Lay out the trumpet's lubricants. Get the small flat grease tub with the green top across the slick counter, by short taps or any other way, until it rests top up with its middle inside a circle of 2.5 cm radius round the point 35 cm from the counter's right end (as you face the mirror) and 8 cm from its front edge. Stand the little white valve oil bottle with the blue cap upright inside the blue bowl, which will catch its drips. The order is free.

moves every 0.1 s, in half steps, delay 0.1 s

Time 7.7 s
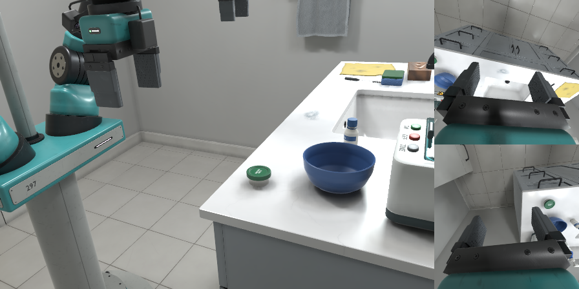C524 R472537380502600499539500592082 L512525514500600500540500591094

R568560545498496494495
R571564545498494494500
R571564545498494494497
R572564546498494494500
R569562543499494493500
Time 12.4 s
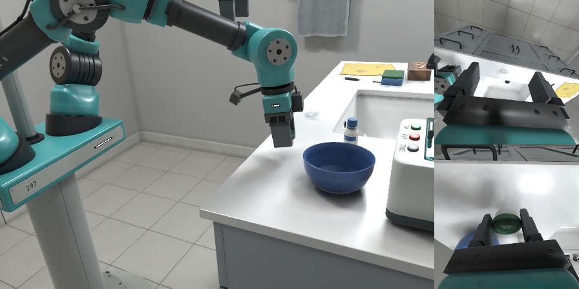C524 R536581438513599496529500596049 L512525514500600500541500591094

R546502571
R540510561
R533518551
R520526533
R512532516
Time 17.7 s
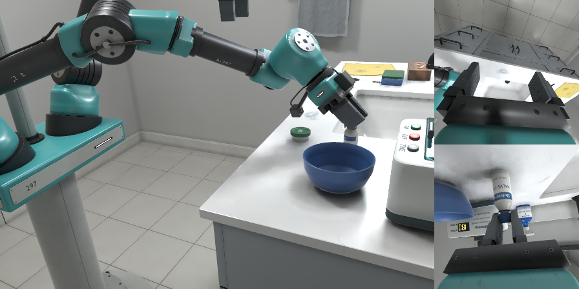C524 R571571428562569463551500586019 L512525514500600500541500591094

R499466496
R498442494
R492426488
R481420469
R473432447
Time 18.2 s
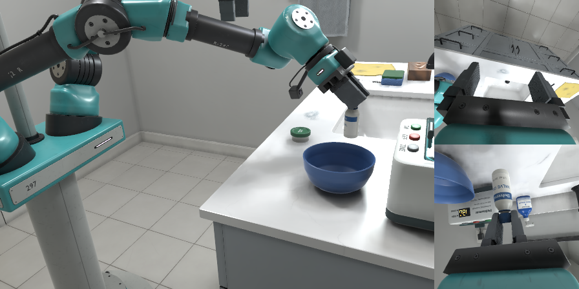C524 R569555425562569463551500586019 L512525514500600500540500591094

R461458428
R456486419
R455502417
R460508426
R470512447
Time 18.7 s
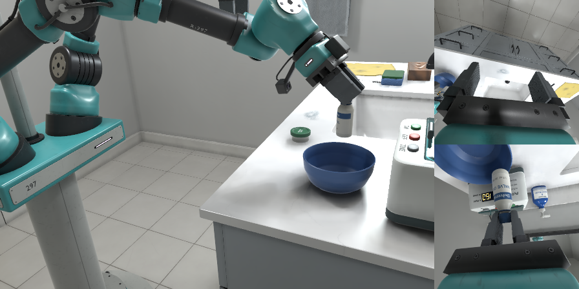C524 R558550404562569463551500586019 L512525514500600500541500591094

R481514466
R490508482
R498504494
hold
hold
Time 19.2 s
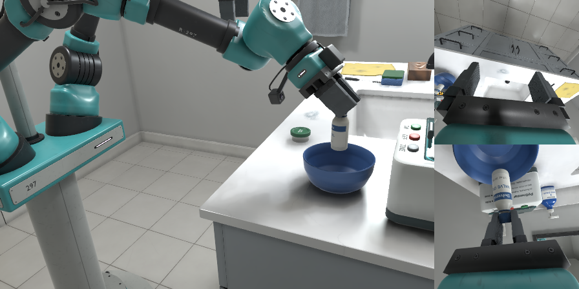C524 R555552399562569463552500586019 L512525514500600500541500591094

R500520500
R500542500
R500556500
R500554503502498499500
R500548500
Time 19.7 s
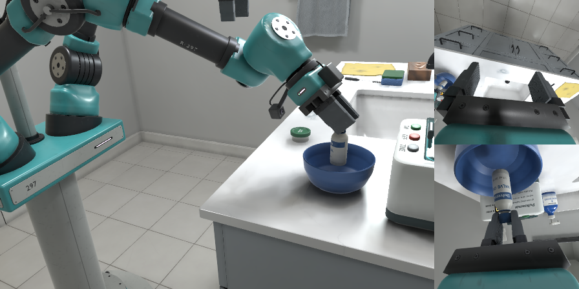C524 R556563399562569463551500586019 L512525514500600500541500591094

R499538498
R500530500
R500520500500500500527
R500508500
R500502500
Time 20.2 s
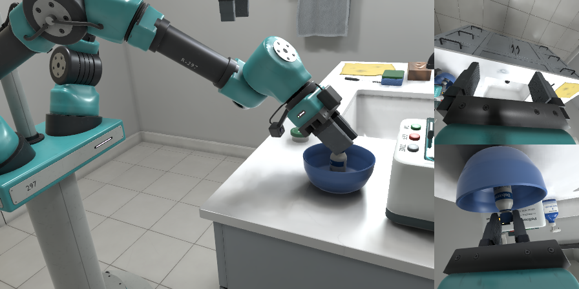C524 R556570399562569464551499586033 L512525514500600500541500591094

hold
hold
hold
hold
hold
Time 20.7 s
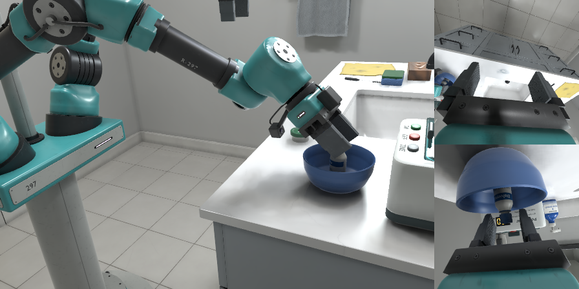C524 R556570399562569464551499586046 L512525514500600500541500591094

R490480506
R479460513500500500526
R463438521
R450430528500500500540
R443426528500500500536
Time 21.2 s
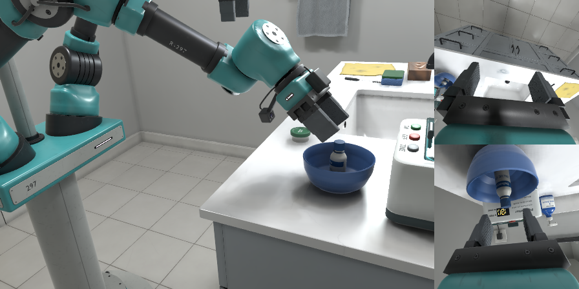C524 R548558404563569463551499586067 L512525514500600500541500591094

R446440526
R456456522
R469472513
R485488505
R497496503
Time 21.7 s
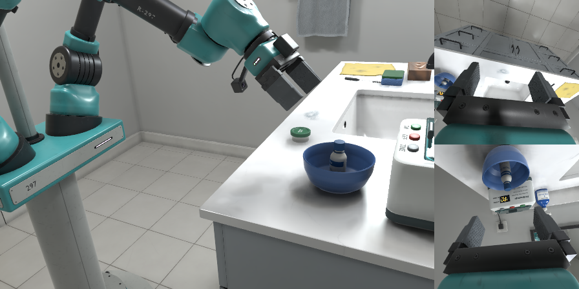C524 R537547408562569463551499586094 L512525514500600500541500591094

hold
R500500500
hold
hold
hold
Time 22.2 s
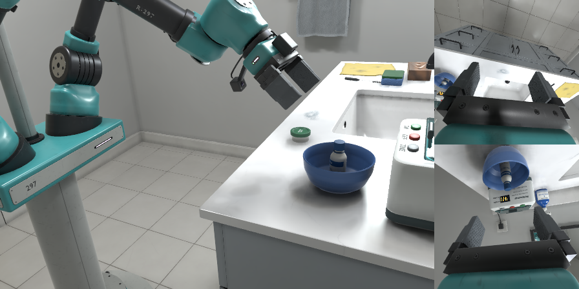C524 R537547408562569464551499586094 L512525514500600500541500591094

hold
hold
hold
hold
hold
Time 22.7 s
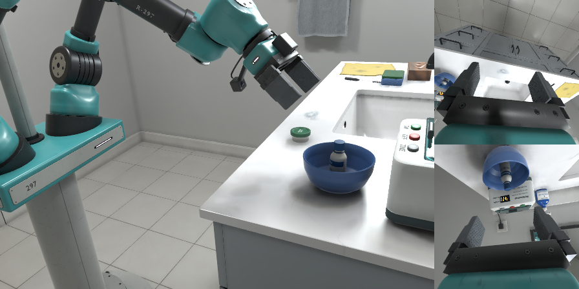C524 R537547408562569464551499586094 L512525514500600500541500591094

done
